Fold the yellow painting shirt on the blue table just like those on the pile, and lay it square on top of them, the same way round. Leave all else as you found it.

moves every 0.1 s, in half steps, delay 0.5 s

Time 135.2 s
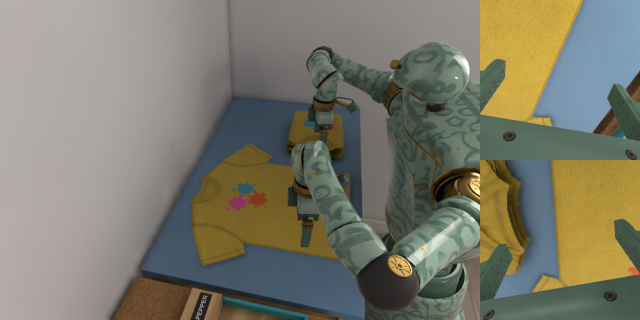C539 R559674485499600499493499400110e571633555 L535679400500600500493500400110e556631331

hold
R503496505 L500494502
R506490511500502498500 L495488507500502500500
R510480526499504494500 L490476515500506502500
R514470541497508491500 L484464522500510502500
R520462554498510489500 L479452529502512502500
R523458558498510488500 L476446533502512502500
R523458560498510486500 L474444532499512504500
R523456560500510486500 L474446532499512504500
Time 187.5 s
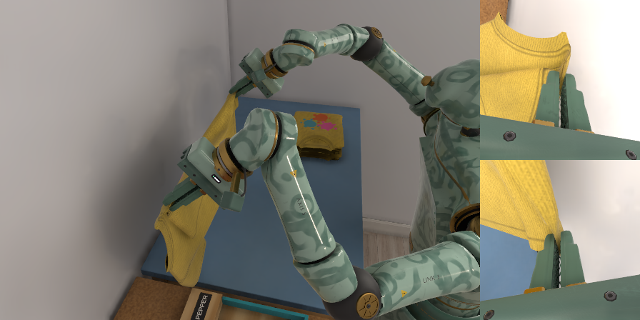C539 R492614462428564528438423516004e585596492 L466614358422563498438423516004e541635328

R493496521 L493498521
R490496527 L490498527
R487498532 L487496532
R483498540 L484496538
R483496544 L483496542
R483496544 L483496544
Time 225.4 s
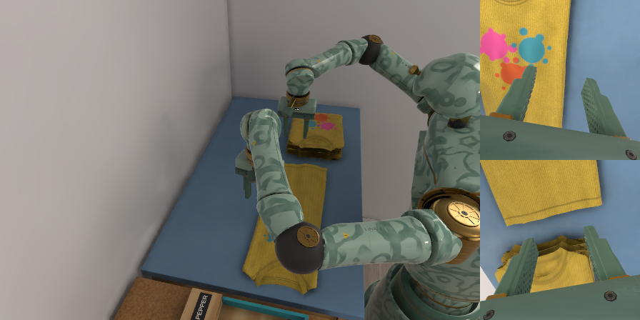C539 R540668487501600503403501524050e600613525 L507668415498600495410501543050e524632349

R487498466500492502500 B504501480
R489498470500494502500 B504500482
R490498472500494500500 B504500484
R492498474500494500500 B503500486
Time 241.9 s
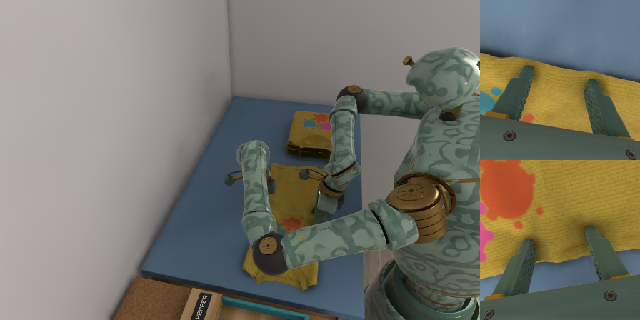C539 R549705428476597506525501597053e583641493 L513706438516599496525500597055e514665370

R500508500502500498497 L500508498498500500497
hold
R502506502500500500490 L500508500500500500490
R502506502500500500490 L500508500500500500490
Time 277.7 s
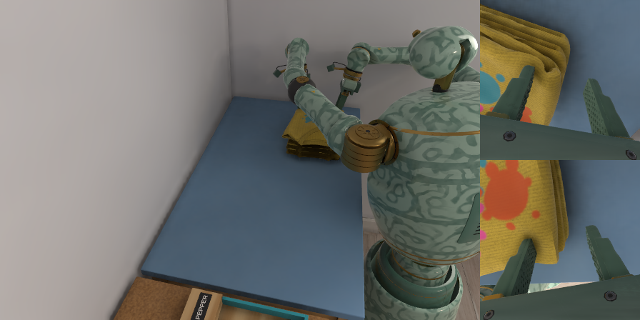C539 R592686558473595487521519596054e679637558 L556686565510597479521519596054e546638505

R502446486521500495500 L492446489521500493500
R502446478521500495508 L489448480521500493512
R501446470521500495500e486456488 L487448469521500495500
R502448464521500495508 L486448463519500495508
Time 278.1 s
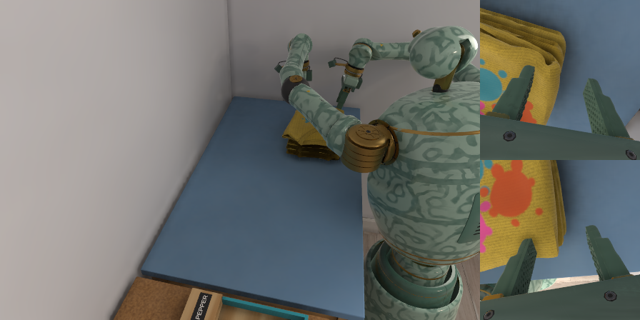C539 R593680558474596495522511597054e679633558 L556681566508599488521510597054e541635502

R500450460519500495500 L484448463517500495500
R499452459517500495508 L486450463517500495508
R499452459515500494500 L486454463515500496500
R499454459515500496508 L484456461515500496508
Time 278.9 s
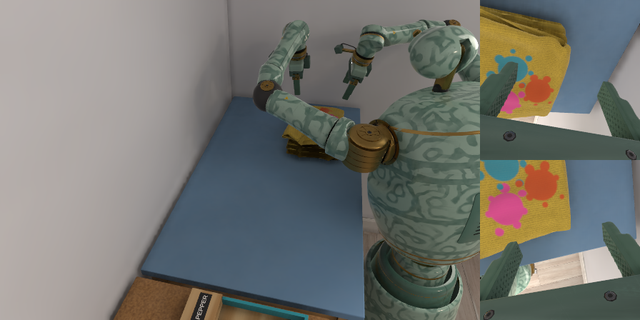C539 R593659547480595523521481596086e674612552 L551660556514598517521480596086e518629483

R499482480 L493482481504500499500
R500490486502500500500 L498488488
L499494494500500500500
R500498498
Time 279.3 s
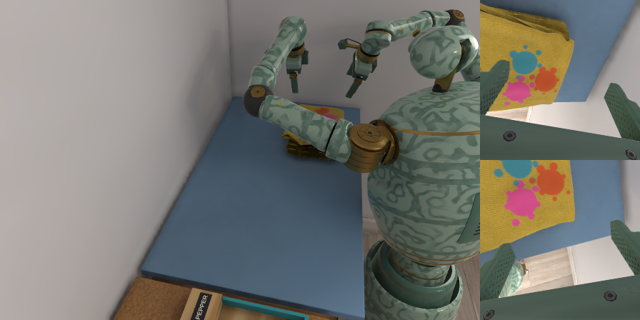C539 R593649537483592535521469593102e669602547 L547649546517594528520469593102e510627473

hold
hold
R499498494 L499500496500498500500
R496496487 L494500489498496500500
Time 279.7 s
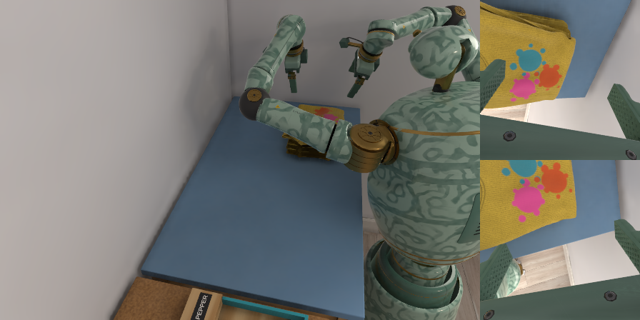C539 R592646533483591538521466592110e667598543 L546646543518593531520465592110e507627468

R493496479502498498500 L487500482498494502500
R490494472 L482500475495492503500
R488492462504500499500 L475502466493488503500
R485490455504500499500 L470502459493486503500
R482490450504498499500 L467500454493486503500
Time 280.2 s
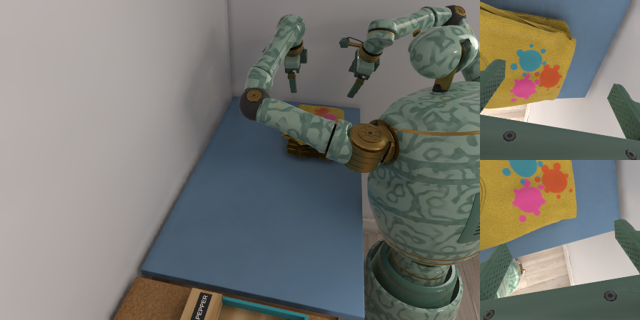C539 R592645532483591538521466592110e667598543 L546646542517593531519465592110e507627467

R482490450504498501500 L467500454491484503500
R484490449504498501500 L465502454491484505500
R484490449504498499500 L467502454493484505500
R482490448 L467502454493484503500
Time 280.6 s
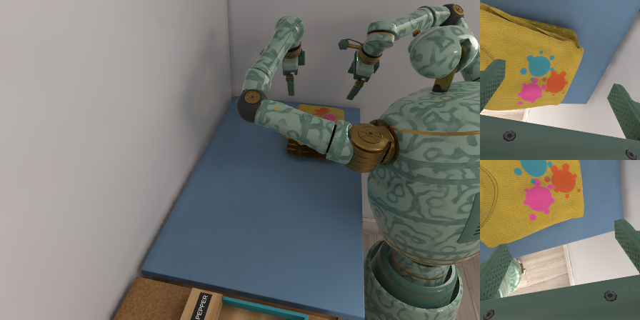C539 R590644527484590539520464591110e662596540 L542646537514595529514469594110e505626463

R482490448504498499500 L467502454491484503500
R482490450 L465502454491484505500
R482490450504498501500 L467500454491484505500
R484492451504498499500 L469500454491486503500
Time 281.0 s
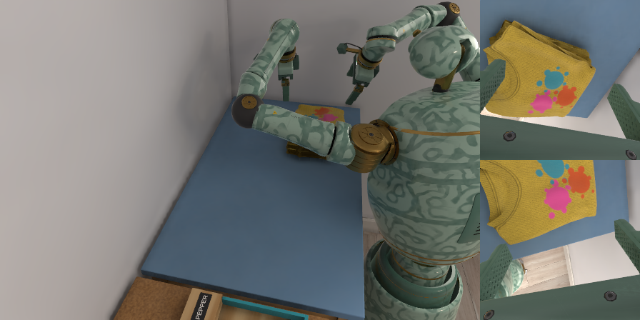C539 R586642516484589542519461590110e655592533 L534647527508596525503474597110e502624454

R483492453 L469502456493486503500
R486492459502500500500 L472502463493488503500
R489492468504500501500 L478500472493490503500
R493496479 L487500482495492503500
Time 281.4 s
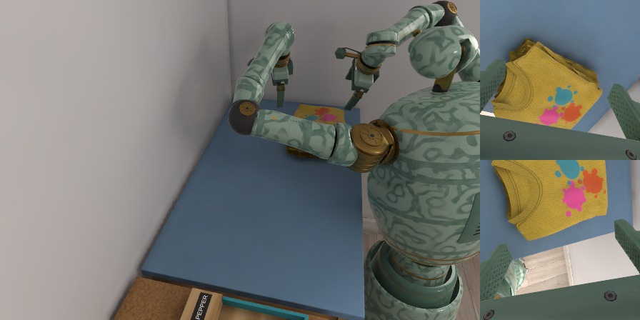C539 R583641506484588544517458589110e648589525 L528647518504598521493479598110e500624445

R496496487 L494500487
R499498494500498500500
L500498498
hold
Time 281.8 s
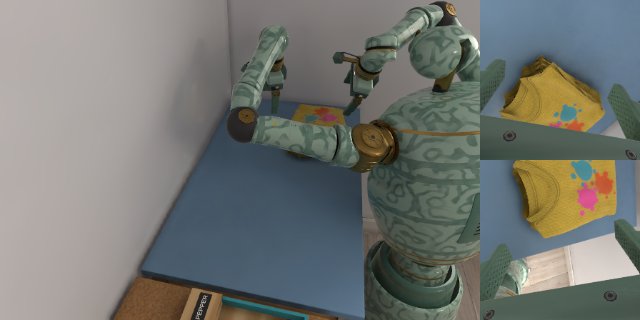C539 R578639494485587547516456588110e642587516 L520648508499599516482484597110e499624437

hold
R504502503498500500500 L502502502
R507506505496502499492 L503506507498502500492
R515514510494502499500 L508510513498506500500
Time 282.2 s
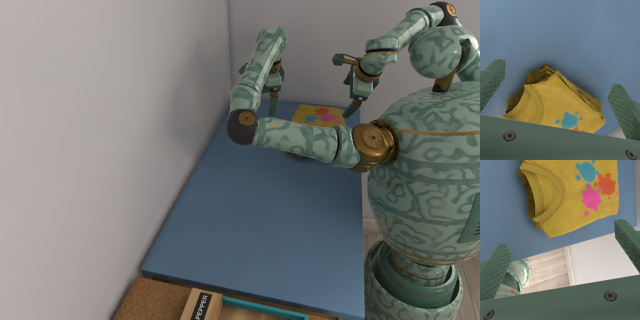C539 R577638491485587548516455588110e640586513 L518648505497599514479486597110e499624435

R522522514492502499487 L511516518498508500491
R529530519490502498500e512526549 L512524524498510500500
R535536524487502496489 L514532529496514501488
R536544526485504495500 L517536531494516501500
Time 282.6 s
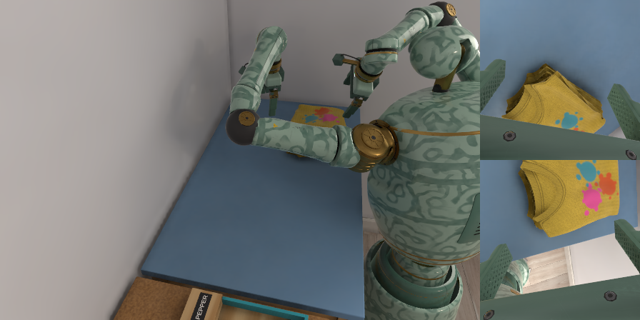C539 R578638492485587547516455588110e640587513 L518648505497599514479486597109e499624435

R537548524484504497488 L519538531496518499489
R535550522482504497500 L518540529496518499500
R533552522483504495489 L516542527496518499488
R529552519483504495500 L514544525496518501500
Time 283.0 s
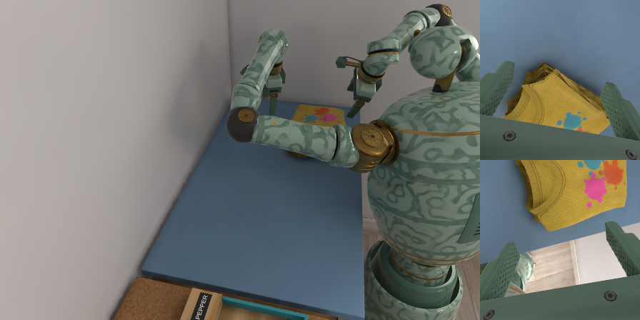C539 R583644495486590541516461591081e642590521 L520653510498599512486488598081e499625439

R526552516483504495489 L513544522496518501488
R520554513483504495500 L511544520496518499500
R516556511482504497491 L511546518496516499493
R513556508484504497500 L510546514496514499500
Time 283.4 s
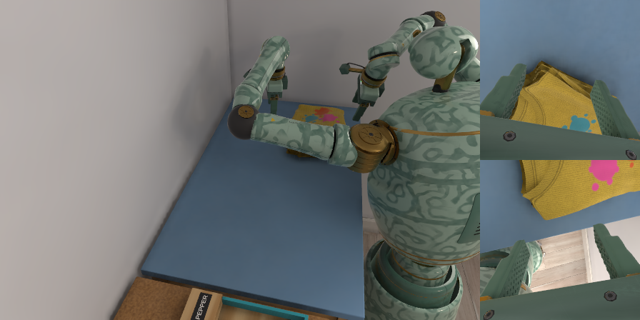C539 R590655501490595529518473595058e647599534 L523662517500600507499493600058e500628447

R509556506486502498497 L511546510496514501496
R505558505488500498500 L509548509498510502500
R505558507492500499497 L507550509500506500500
R505556505492500499500 L507548507500506500500
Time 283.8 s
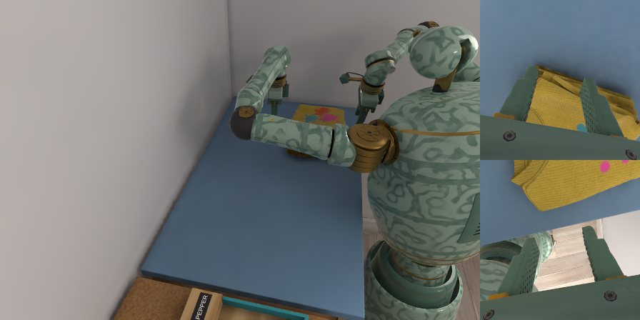C539 R595667505494598516520485597038e652610544 L526672522500600504513496599039e501633453

R504552503492500499500e504548511 L507542505498506500496
R502542500e501540508 L506534503e502512502
R502534500496500499500 L502528502500502500500
R500522498 L500518500
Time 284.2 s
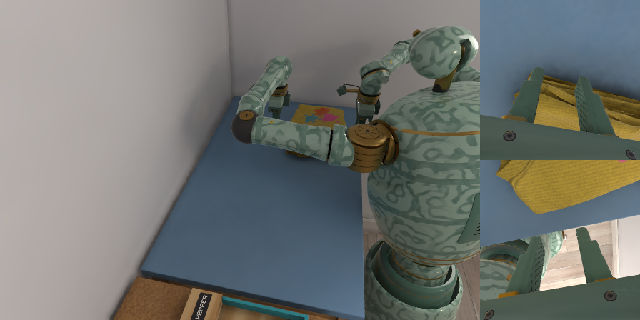C539 R597678506495600507521494598035e654622549 L528682524500600501521499598035e502639457

R500512498498500500497 L502510498500502500500
R500506498 L502504498
hold
hold
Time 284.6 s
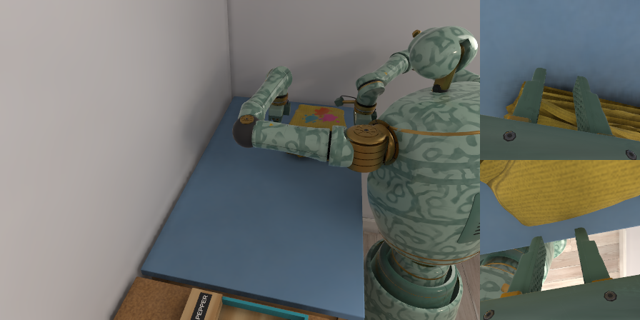C539 R598691507496600502521499598032e655631552 L529692526500600500525500597031e502644459

L500498500
hold
hold
hold
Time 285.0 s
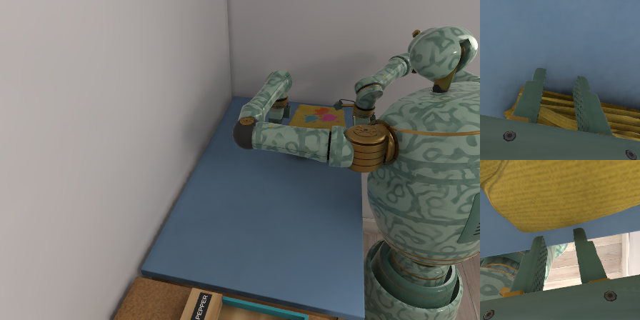C539 R597694507497600500521500598029e655634552 L529695526500600500526500597031e502645459

R500498500 L502498498
R498496500 L505496497
R496494499 L507494497
R496492501 L507492497
R494492501 L509492495
R492494501 L511494496
R492494501 L511494496
R491496503502500500500 L511494496
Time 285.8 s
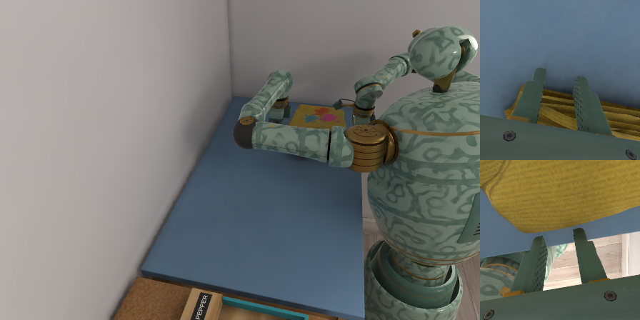C539 R597693507497600500521500598029e655634552 L530694526500600500526500597031e502645459

R491498503 L511496496
R492498501 L511498496
R492498501 L511498496
R491498503 L513498496
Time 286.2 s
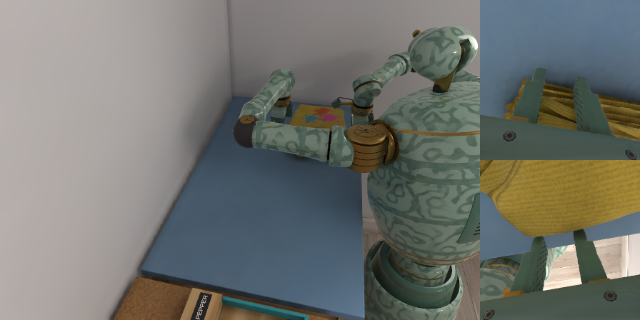C539 R595692508497600500521500598029e654633552 L531693525500600500526500597031e502644459

R489498502 L513498496500502502497
R489498502 L511498496
R492500501 L511498496
R492500501 L511498496
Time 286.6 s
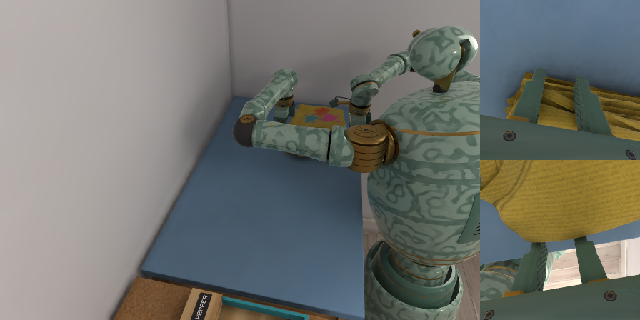C539 R593692508497600501521499598029e653632551 L534693524500600500526500597031e502644459

R491498503 L512498498
R500500500 L500500500
L498500500500500498503
hold
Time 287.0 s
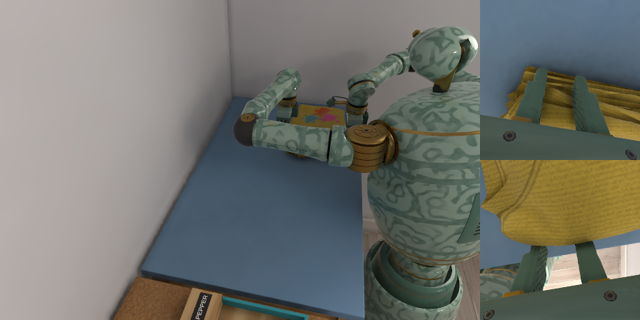C539 R591691509497600501521499598029e652632550 L536692524499600500527501596028e503643460

hold
hold
hold
L500500500500500500497
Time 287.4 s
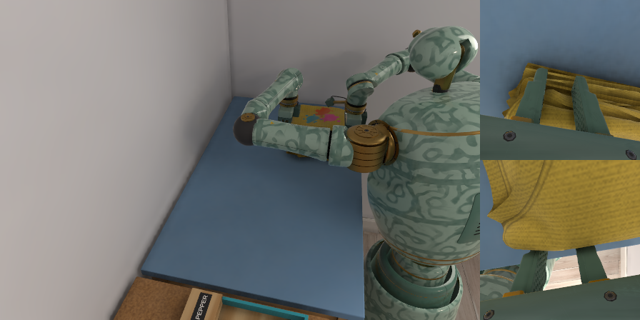C539 R590691509497600501521500598029e651632550 L537692523499600500527501596028e503643460

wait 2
R502498498
R506498499 L498498500500498500500
R511498498 L494498501
R517496495 L487496504500500500503
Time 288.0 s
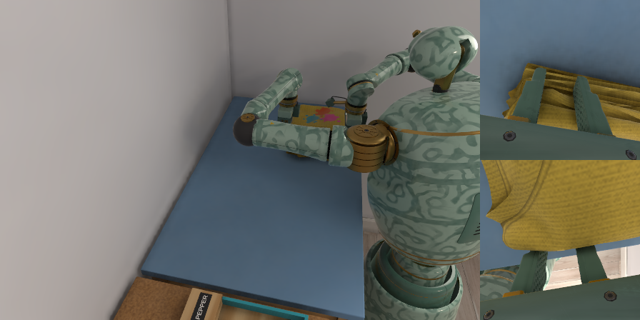C539 R591692509497600501521499598029e651632550 L537692523500600500527500596031e503643460

R523492494500500500503 L481494505
R521486493 L477490504502498500500
R513480492502500500504 L477486504502498500505
R507466493506500501500 L480476501500496500500
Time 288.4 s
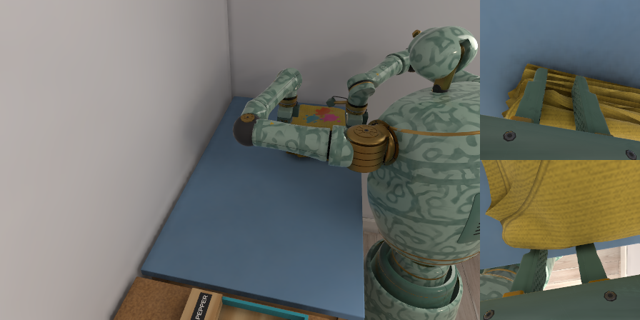C539 R591691509497600501521499598029e652632550 L536692524500600500526500597028e503643460

R505454493508500501505 L482464497500494500505
R501444492508500501500 L485454493502492500500
R499438492508500499506 L487448492502492500505
R499438492510500500500 L489446490502492500500
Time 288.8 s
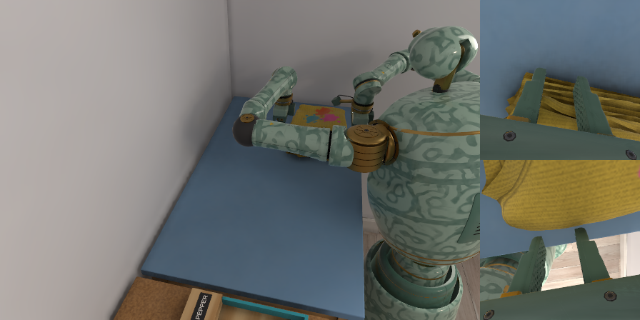C539 R596689508496600502521499598036e654631551 L532691525500600500526500597036e502643459

R499442492512500502510 L489448490502492500510
R496446489514498502500 L490454488502488498500
R492450487514496502510 L488456486504484499511
R488452486516496503500 L486458484504484501500
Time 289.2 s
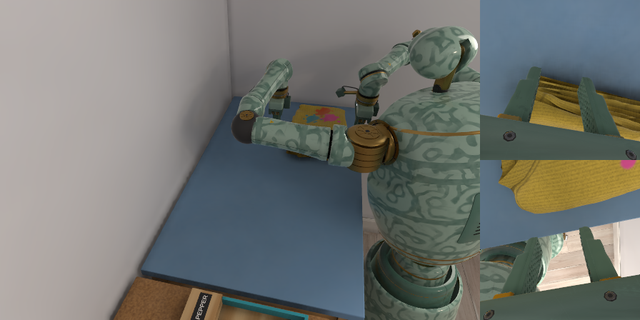C539 R596679506495600507521494598047e654624550 L528683524500600501521499598046e502639457

R484452485515498505510 L487458482504484501510
R480450485515498505500 L489460480506484501500
R477452482515496505510 L488460476506484501510
R475454480516496503500 L488460474504484501500
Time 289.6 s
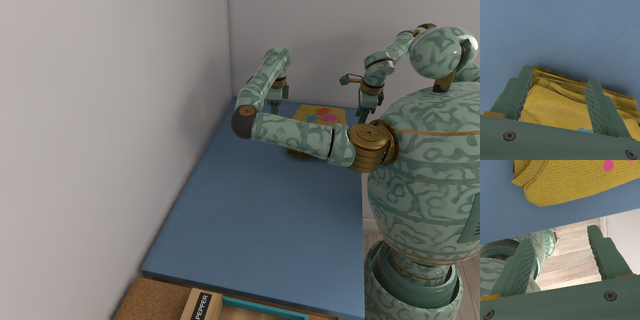C539 R596668504494599515521486597057e652612545 L526673522500600503515497599056e501633455

R471454479516496503510 L488462472504484499510
R467456478515496505500 L489464470504484499500
R467458476515496505507 L487466469504484501507
R469464479513498504500 L488468472504486501500
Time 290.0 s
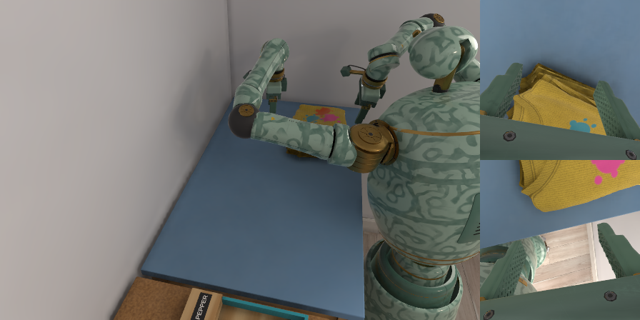C539 R592655501491596528519474595087e649602537 L523663518499600507500493600087e500629449

R473470481512498504504 L492472474504488501505
R476476484510498504500 L493480479502490500500
R482480487508498501500 L495484481502494500500
R487486492 L498490488500496500500
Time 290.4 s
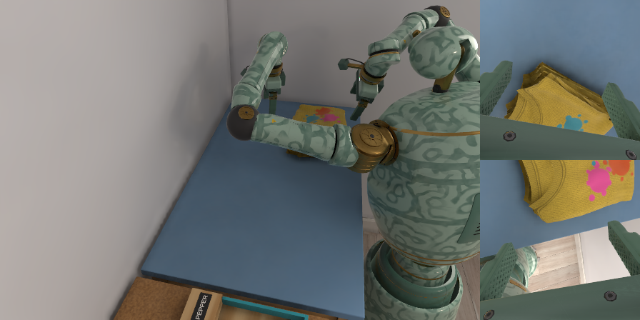C539 R586647497488592537517465592097e645593526 L520656513499599510489489599097e500626442

R493492495502498502500 L499492492500496500500
R496496497502500502500
hold
hold
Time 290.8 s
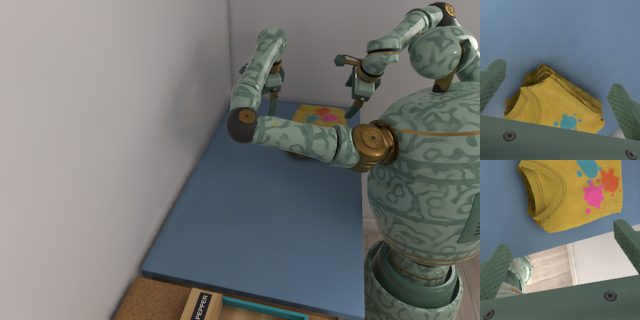C539 R579640492485588545517457589108e641588516 L518650507497599513480487597109e500624436

R502500500
hold
hold
hold
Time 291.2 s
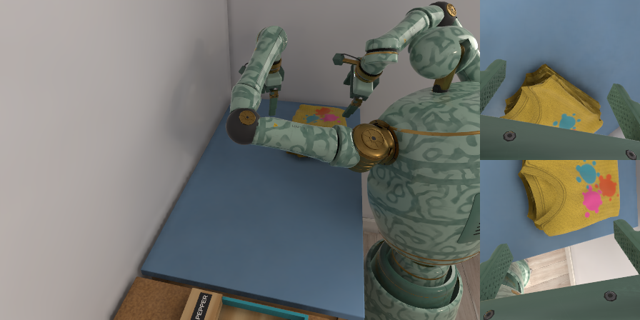C539 R577638491484587547516455588108e641587513 L517648505497599514477486596109e500623435

hold
hold
hold
hold
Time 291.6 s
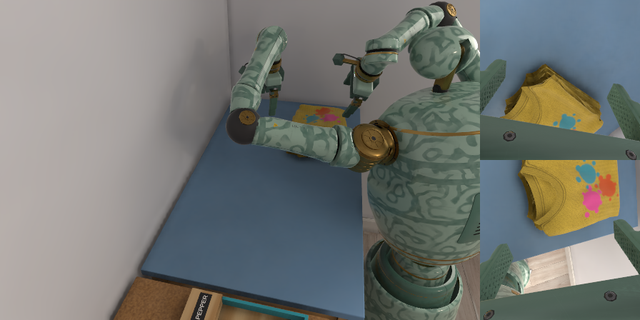C539 R577638491484587548517455588108e641586513 L517648505497599513477486596109e500623435

hold
hold
hold
hold
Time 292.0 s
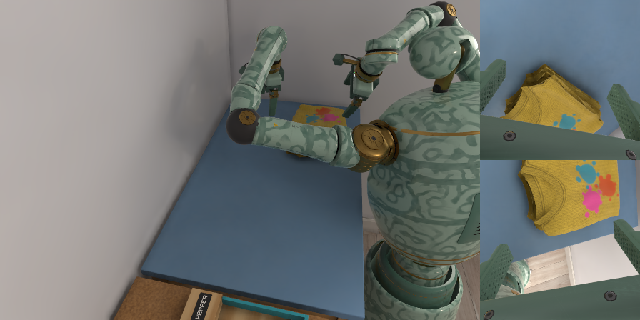C539 R577638491484587548517455588108e641586513 L517648505497599513477486596109e500623435

hold
hold
